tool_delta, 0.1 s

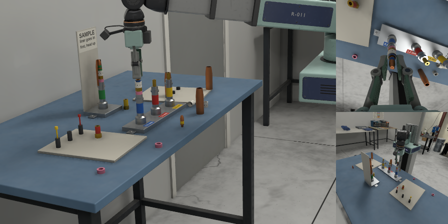R -111 370 1629, 0 100 0, 11 0 99, 19. Camera 1388, -1 29 96, 100 5 0

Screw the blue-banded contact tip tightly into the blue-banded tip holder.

R500500500500500500481
